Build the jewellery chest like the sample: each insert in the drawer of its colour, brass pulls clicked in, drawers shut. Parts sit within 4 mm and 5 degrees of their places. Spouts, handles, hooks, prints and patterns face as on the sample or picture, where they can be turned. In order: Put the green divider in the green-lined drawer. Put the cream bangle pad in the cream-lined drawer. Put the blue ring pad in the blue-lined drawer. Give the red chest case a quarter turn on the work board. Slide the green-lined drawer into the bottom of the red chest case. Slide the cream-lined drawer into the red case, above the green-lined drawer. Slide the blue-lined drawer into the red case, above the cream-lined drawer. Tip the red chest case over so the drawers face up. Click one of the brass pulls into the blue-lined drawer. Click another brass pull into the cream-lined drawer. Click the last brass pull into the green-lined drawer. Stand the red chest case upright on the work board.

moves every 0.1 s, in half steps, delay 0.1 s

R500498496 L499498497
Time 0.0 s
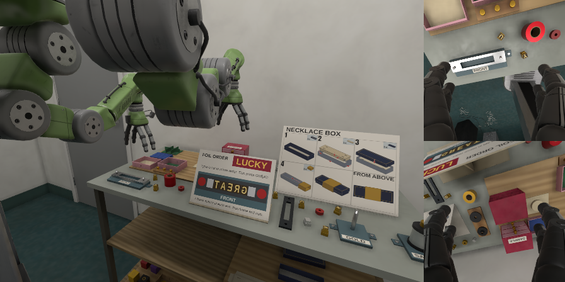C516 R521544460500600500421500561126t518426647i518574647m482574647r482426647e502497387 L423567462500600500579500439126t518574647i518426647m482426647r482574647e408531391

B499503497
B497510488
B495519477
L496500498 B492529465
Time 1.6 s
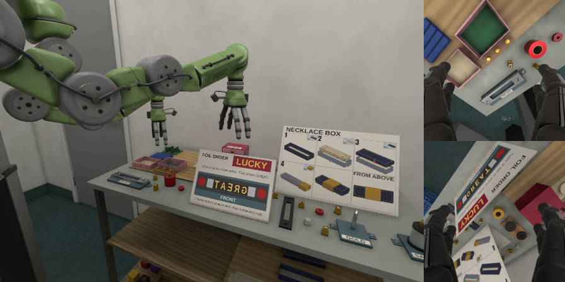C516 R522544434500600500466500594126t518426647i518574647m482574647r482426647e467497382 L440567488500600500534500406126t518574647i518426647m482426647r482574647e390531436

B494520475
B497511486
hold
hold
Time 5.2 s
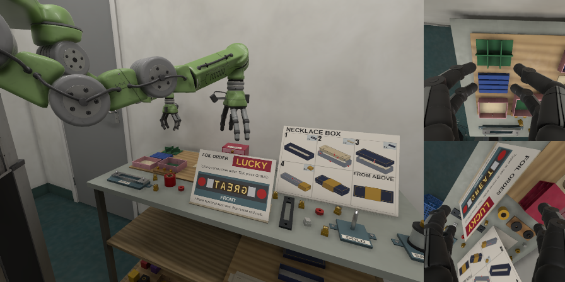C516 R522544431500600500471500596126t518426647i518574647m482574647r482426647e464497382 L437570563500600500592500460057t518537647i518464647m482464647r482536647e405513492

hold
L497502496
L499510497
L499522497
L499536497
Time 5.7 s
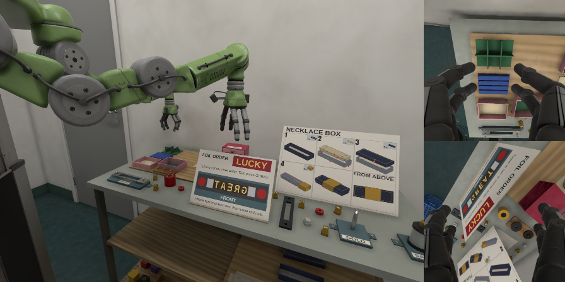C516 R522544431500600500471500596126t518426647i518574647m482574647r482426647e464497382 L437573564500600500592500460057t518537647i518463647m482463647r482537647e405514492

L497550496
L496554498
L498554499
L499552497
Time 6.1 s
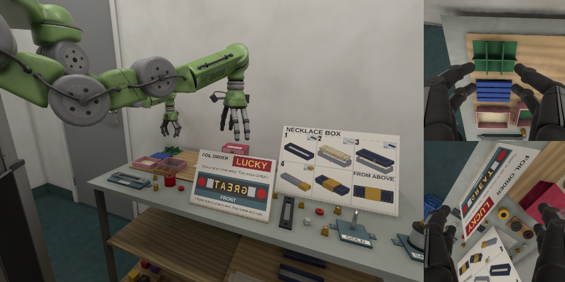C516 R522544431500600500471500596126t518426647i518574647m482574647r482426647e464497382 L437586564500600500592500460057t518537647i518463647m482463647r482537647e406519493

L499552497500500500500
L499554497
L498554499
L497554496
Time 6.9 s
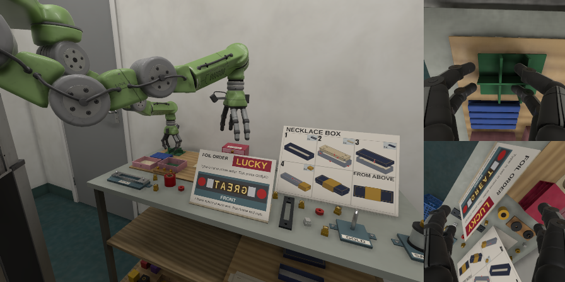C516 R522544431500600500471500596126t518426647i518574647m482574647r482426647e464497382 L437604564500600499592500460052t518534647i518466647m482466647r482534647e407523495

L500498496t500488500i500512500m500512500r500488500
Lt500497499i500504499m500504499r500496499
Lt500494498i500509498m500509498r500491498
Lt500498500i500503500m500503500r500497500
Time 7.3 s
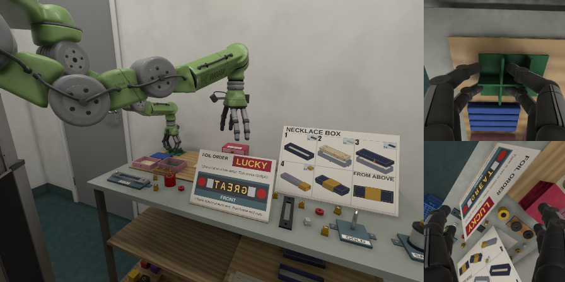C516 R522544431500600500471500596126t518426647i518574647m482574647r482426647e464497382 L437604564500600500592500460032t518524646i518476646m482476646r482524646e407523495

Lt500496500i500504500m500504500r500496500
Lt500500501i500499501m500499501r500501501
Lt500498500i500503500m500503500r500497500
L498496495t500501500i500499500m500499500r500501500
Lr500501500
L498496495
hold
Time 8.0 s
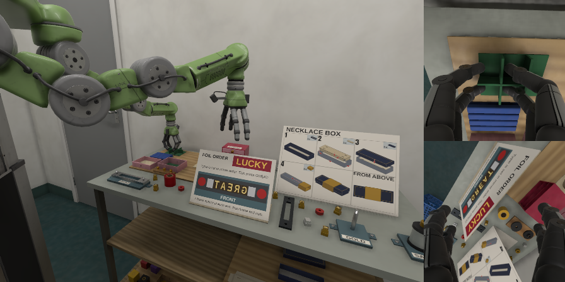C516 R522544431500600500471500596126t518426647i518574647m482574647r482426647e464497382 L437604564500600500592500460031t518523646i518477646m482477646r482523646e407523495

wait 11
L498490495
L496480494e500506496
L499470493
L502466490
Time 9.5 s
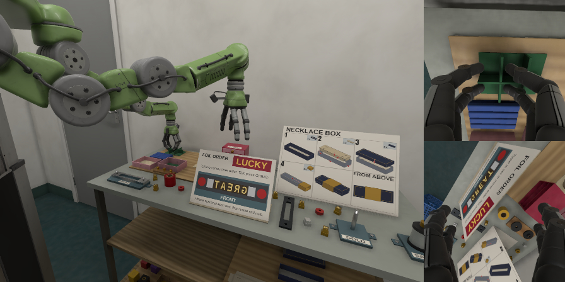C516 R522544431500600500471500596126t518426647i518574647m482574647r482426647e464498382 L437601564500600500592500460031t518523646i518477646m482477646r482523646e406524494

L509468486
L515478483t500504500i500496500m500496500r500504500
L519484483t500509500i500491500m500491500r500509500
L519488483t500513500i500487500m500487500r500513500
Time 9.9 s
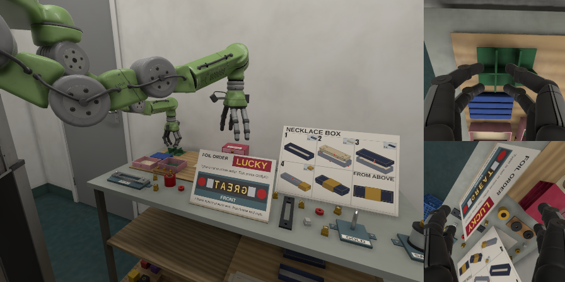C516 R522544431500600500471500596126t518426647i518574647m482574647r482426647e464498383 L440597561500600500592500460035t518525646i518475646m482475646r482525646e407524491

R497498496 L516492485
L510494489
hold
hold
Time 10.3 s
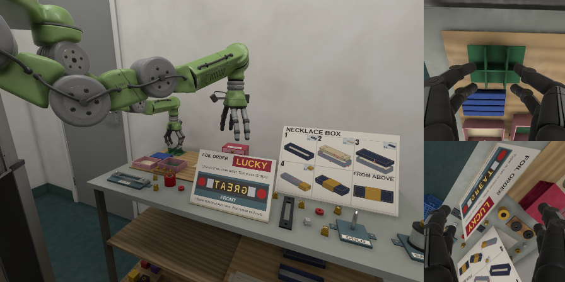C516 R522544431500600500471500596126t518426647i518574647m482574647r482426647e464498383 L443595559500600500592500460057t518537646i518464646m482464646r482536646e408524490

hold
hold
L499504497
L500514496
L500528496
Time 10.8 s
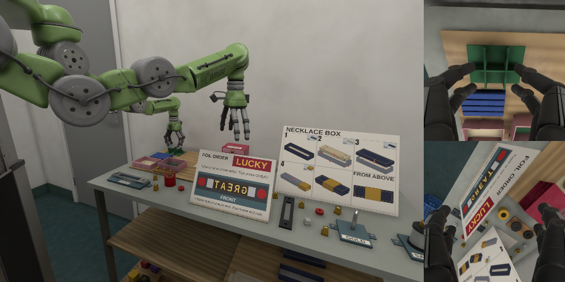C516 R522544431500600500471500596126t518426647i518574647m482574647r482426647e464498382 L443598559500600500592500460058t518537646i518463646m482463646r482536646e408524491

L497536496502500501500
L497530496
L499520497t500497500i500502500m500502500r500497500
L502508496t500492500i500508500m500508500r500492500
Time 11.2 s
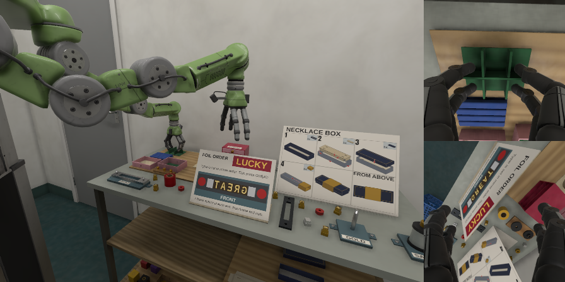C516 R522544431500600500471500596126t518426647i518574647m482574647r482426647e464498382 L443604560500600500592500460055t518535646i518464646m482464646r482535646e409526491

Lt500488500i500512500m500512500r500488500
Lt500489500i500512500m500512500r500489500
Lt500497499i500504499m500504499r500495499
Lt500495498i500508498m500508498r500492498
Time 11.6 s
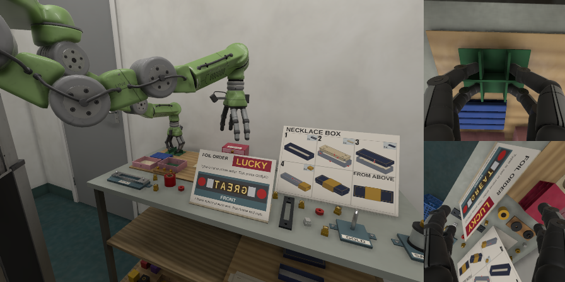C516 R522544431500600500471500596126t518426647i518574647m482574647r482426647e464498382 L444604559500600500592500460041t518528647i518471647m482471647r482528647e409526491

Lt500492497i500513496m500512496r500487496
Lm500512497r500488497
L498490495i500512497
L497480492
L500462482
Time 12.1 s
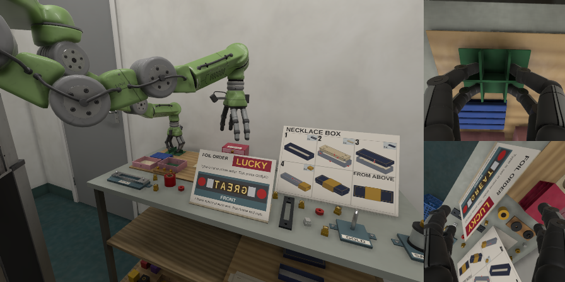C516 R522544431500600500471500596126t518426647i518574647m482574647r482426647e464498382 L443604559500600500592500460039t518527646i518472646m482472646r482527646e409526490

L500446467e493510472
Re503498504 L500438445e490522455
L501438423
L503452404
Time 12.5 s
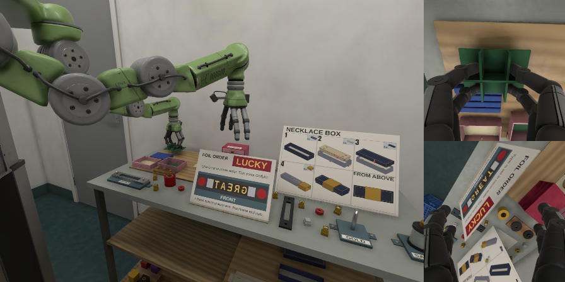C516 R522544431500600500471500596126t518426647i518574647m482574647r482426647e464497382 L444591549500600501592500460039t518527646i518472646m482472646r482527646e406530480

L502470393
L503488386
L505498383497502501500
L505508383
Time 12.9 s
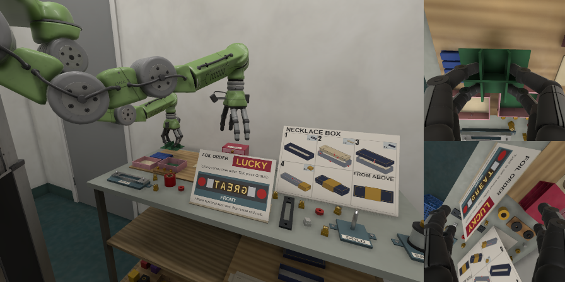C516 R522544431500600500471500596126t518426647i518574647m482574647r482426647e464497383 L444587529500600502591501460039t518527646i518472646m482472646r482527646e401536462

L503512386
L502516397
L502516412e477518449
L500512438
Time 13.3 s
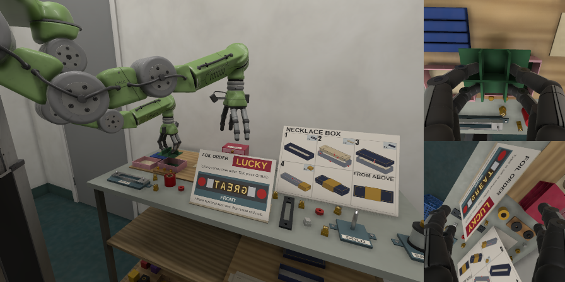C516 R522544431500600500471500596126t518426647i518574647m482574647r482426647e464497383 L445590506500600501591501459039t518527646i518472646m482472646r482527646e394540447

L501508461
L500502482
hold
L499498497
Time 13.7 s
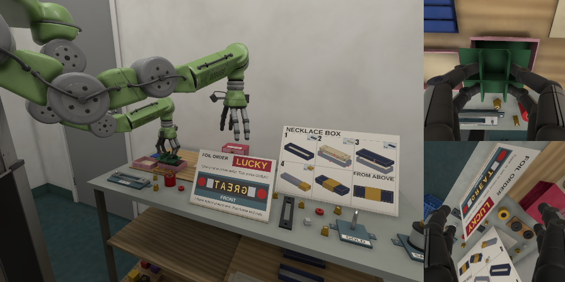C516 R522544431500600500471500596126t518426647i518574647m482574647r482426647e464498383 L445592500500600501591500459039t518527646i518472646m482472646r482527646e392541444

hold
hold
hold
L499500497
L501500498
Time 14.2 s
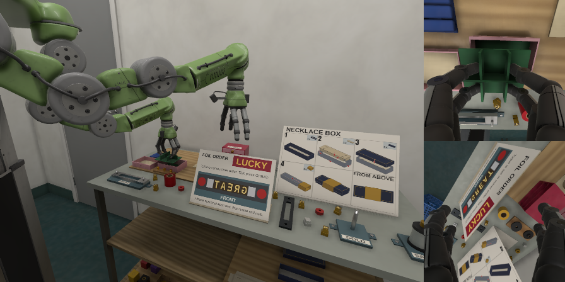C516 R522544431500600500471500596126t518426647i518574647m482574647r482426647e464498383 L446592500500600500591500459039t518527646i518472646m482472646r482527646e392540444

hold
hold
hold
L503500499498500504500
L509504500496500509500
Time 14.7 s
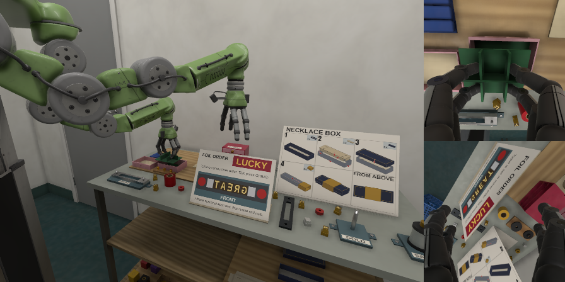C516 R522544431500600500471500596126t518426647i518574647m482574647r482426647e464498383 L446592500499600500591501459039t518527646i518472646m482472646r482527646e393540445

L515508501493500514500
L522510501492502516500
L517508501
L511506501498500504500
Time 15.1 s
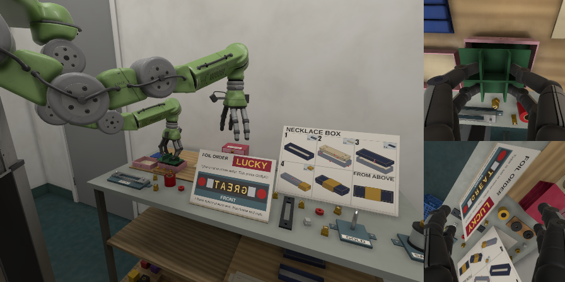C516 R522544431500600500471500596126t518426647i518574647m482574647r482426647e464498383 L450594500489599495590508458039t518527646i518472646m482472646r482527646e400537450

L505504498502500496500
L504504497503500493500
L497508496505500489500
Re504500502 L497508496506500487500e481508484
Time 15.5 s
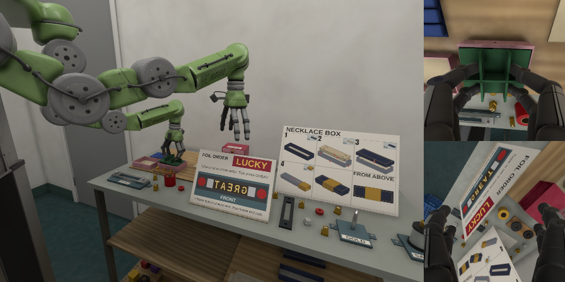C516 R522544431500600500471500596126t518426647i518574647m482574647r482426647e464498383 L451596500493600497591505458039t518527646i518472646m482472646r482527646e399539449

L495514496508500488500
L495518496507500490500
L495526496
L498526499
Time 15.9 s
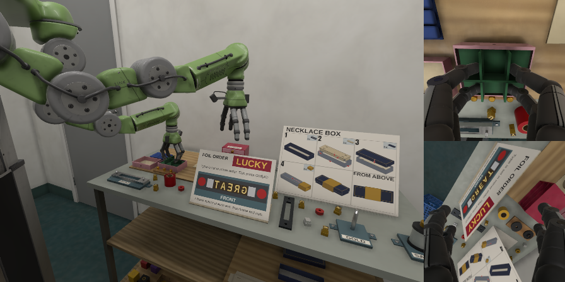C516 R522544431500600500471500596126t518426647i518574647m482574647r482426647e464498383 L450600500500600501591501458039t518527646i518472646m482472646r482527646e395542446

L499524497
L499514497
L499506497
hold
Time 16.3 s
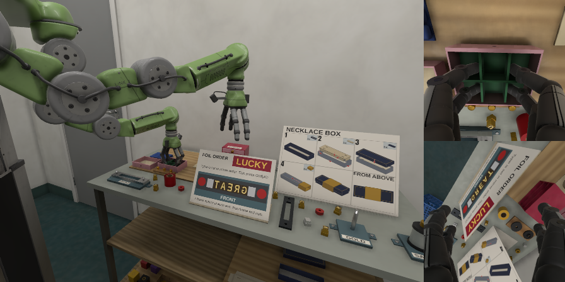C516 R522544431500600500471500596126t518426647i518574647m482574647r482426647e464498383 L451604500500600501591501458039t518527646i518472646m482472646r482527646e395543446

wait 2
L499498497t500495499i500509498m500508498r500491498
L499496497t500498500i500503500m500503500r500497500
Lt500501500i500499500m500499500r500501500
Lt500501500i500499500m500499500r500501500
L499488497t500502500i500498500m500498500r500502500
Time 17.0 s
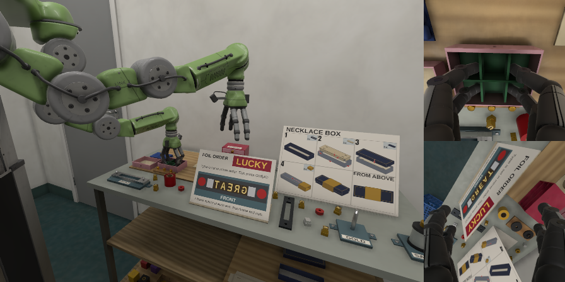C516 R522544431500600500471500596126t518426647i518574647m482574647r482426647e464498383 L450604500500600501591501458042t518529646i518471646m482471646r482529646e395543446

L498474499t500502500i500498500m500498500r500502500
L502452501t500506500i500495500m500495500r500506500
L505434504t500506500i500494500m500494500r500507500
L514418513t500505500
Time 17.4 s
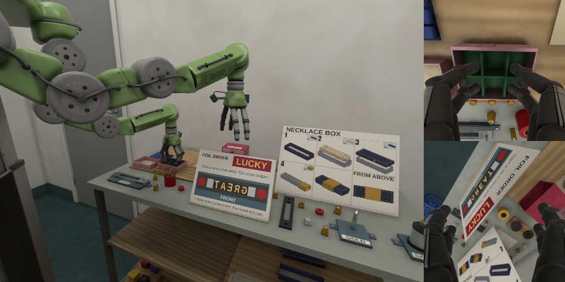C516 R522544431500600500471500596126t518426647i518574647m482574647r482426647e464498383 L451597501500600501591501458049t518533646i518468646m482468646r482532646e396539447

L523408522i500497500
L532414531m500498500
L536430532t500501500
L529452527498500499500
